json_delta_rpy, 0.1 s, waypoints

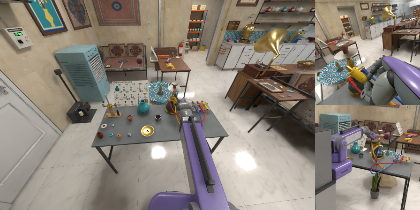R 735 53 293, 57 49 -66, 65 -76 -1, 0, tips 17 38 104, 19 58 104, 7 33 70, -8 29 64, -17 31 57. Base. Camera 41 175 858, 76 4 -65, 5 -100 0

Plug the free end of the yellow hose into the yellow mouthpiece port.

{"arm": {"position": {"x": 14.3, "y": -75.6, "z": 25.2}, "rotation": {"roll": 0.2, "pitch": -0.8, "yaw": -22.7}, "thumb": {"thumb_x": 2.5, "thumb_y": 20.1, "thumb_z": -14.8}, "index": {"index_x": 4.4, "index_y": -20.4, "index_z": -17.8}, "middle": {"middle_x": 0.0, "middle_y": 0.4, "middle_z": 0.0}, "ring": {"ring_x": -0.2, "ring_y": 0.3, "ring_z": -1.2}, "little": {"little_x": 0.5, "little_y": 0.0, "little_z": 0.7}}, "base": {"forward": 0.0, "left": 0.1, "turn_left": 0.0}}
